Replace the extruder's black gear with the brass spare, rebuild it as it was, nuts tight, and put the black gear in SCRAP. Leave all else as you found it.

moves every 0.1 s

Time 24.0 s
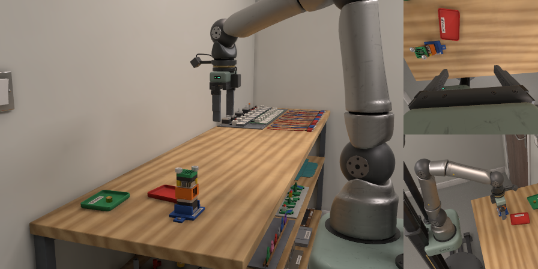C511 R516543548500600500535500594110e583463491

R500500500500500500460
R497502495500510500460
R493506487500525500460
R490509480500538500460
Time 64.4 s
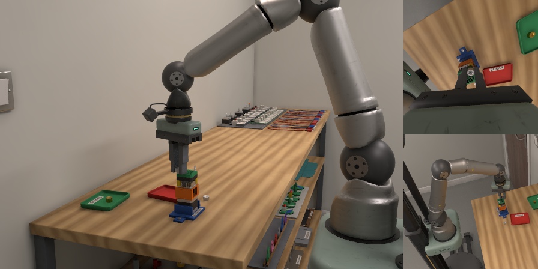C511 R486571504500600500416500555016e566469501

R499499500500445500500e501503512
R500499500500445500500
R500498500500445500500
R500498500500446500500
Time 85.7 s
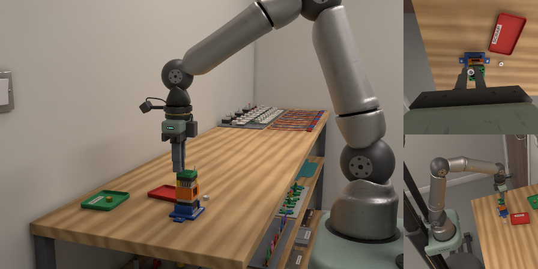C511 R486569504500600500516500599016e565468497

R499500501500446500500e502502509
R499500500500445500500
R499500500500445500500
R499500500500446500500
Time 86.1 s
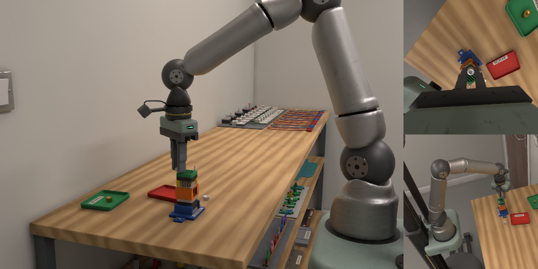C511 R486569504500600501437499578016e566468500

R499500500500446500500
R499500500500445500500
R500500500500445500500
R500500500500445499500e501503514
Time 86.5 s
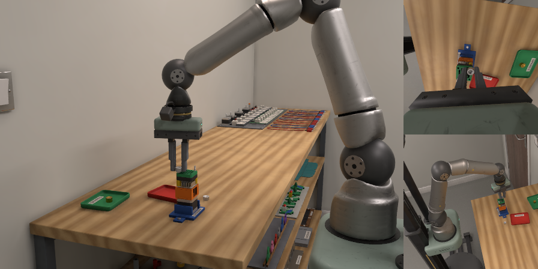C511 R486569504500600500400499505016e567469503

R500500500500445499500
R500500500500446500500
R500500500500446500500
R500500500500445500500
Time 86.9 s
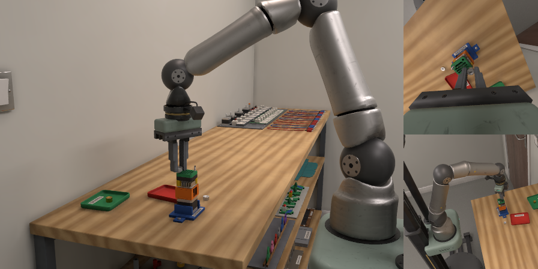C511 R486569504500600500429500429016e567470510

R500500500500446500500
R500500500500446499500
R500500500500449499512e500510527
R500500500500469500500
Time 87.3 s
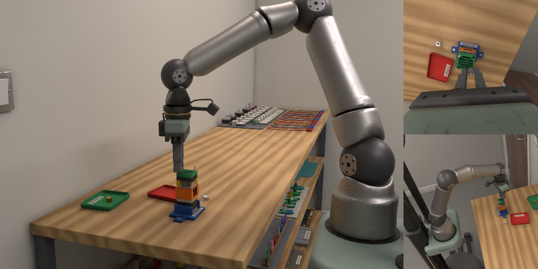C511 R486569504500600500498500400028e567474519

R500500500500490500500
R500500499500498500500
R500500500500504500500
R501500500500524500500
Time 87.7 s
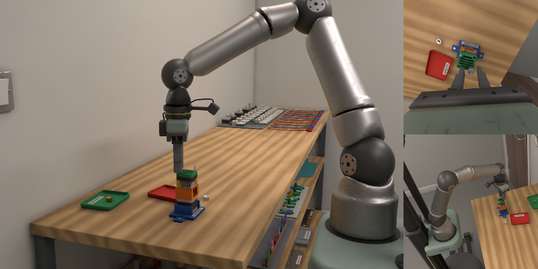C511 R486569504500600500494500400028e567474520

R500501500500544500500
R500500500500553500500
R500500500500554500500
R500500500500554500500
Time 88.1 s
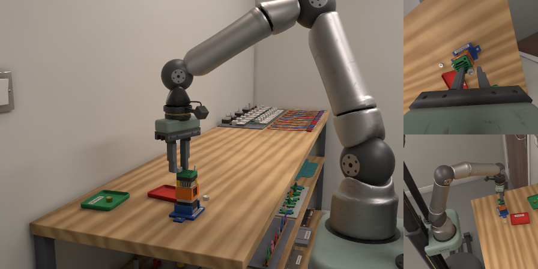C511 R486569504500600500425500434028e567471512

R500500500500554500500
R500499500500555500500
R500499500500551500500
R500500500500531500500
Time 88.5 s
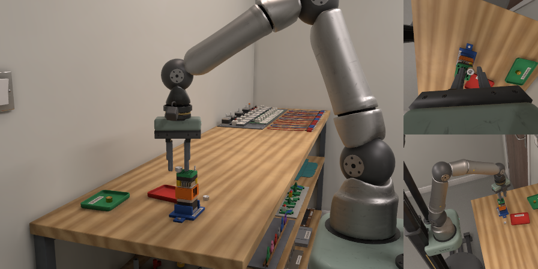C511 R486569504500600500400500505028e566469505

R500500500500510500500
hold
hold
R500500500500500500472
hold
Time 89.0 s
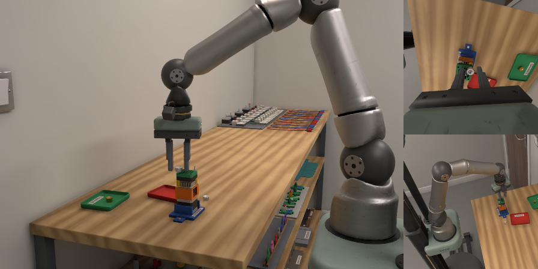C511 R486569504500600500400500509020e566469505

hold
hold
R500500500500487500500
R500500500500465500500e501502511
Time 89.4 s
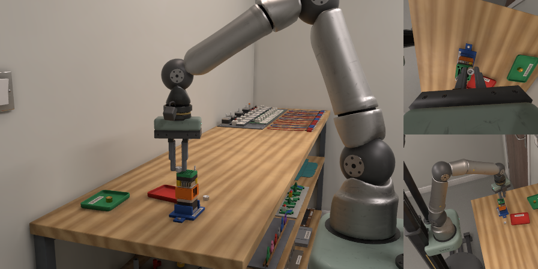C511 R486569504500600500400500501016e567469505

R500500499500451500500
R500500499500446500500
R500500500500445500500
R500500500500446500500
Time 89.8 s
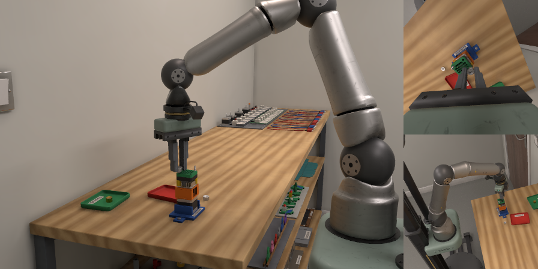C511 R486569504500600500429500429016e567471511

R500500500500446500500
R500500500500445500500e501510525
R500499500500458500500e501512528
R500496500500481500500
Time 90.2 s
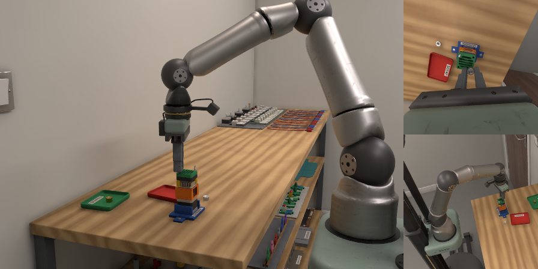C511 R486569504500600500498500400016e567475522

R500496500e502503508
R500498500500500500500
hold
hold
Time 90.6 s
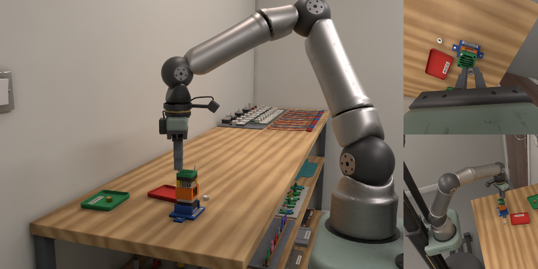C511 R486568504500600500502500400016e568476524

R500490500500501500500e504501502
R501481501500504500500e508500505
R507481506500511500500e513495499
R513488513500520500500e518490489
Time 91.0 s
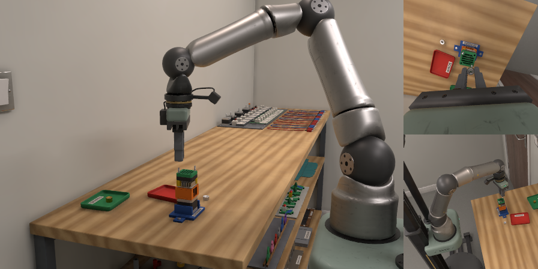C511 R487562505500600500493500400016e571475524

R522498521500529500500e524486481
R529507529500537500500
R532515532500541500500
R531522531500542500500
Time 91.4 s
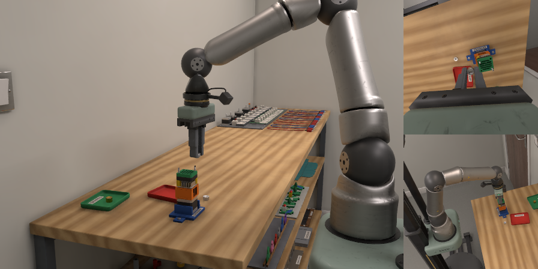C511 R499564517499600500443500418016e582469515

R529528529500542500500e506494483
R527532527500542500500e500497491
R523537523500542500500e496501503
R519540519500542500500
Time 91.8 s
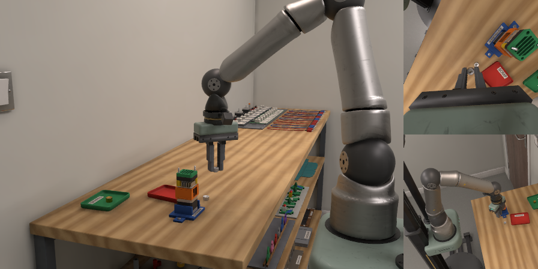C511 R511578529500600500405500469016e583467512

R513539513500538500500
R507536507500531500500
R503528503500519500500
R501519501501508500500
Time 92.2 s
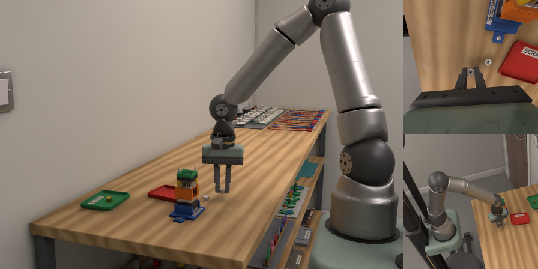C511 R514594533500600500401500515016e577471519

R500512500
R500507499500500500512
R500503500
hold
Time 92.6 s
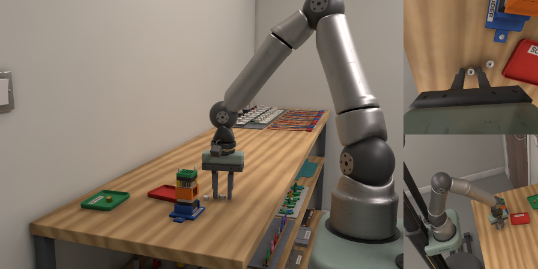C511 R515598533500600500401500517028e575472521

hold
hold
hold
R500489499500504500500
